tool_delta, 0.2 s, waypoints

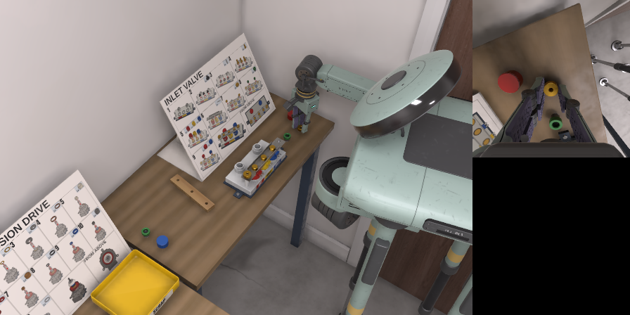R 247 1392 1391, 0 100 0, 57 0 -82, 22. Base. Camera 2178, 1 75 66, 100 -2 0

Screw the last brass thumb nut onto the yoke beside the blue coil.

R499500486500500498489 B500500500
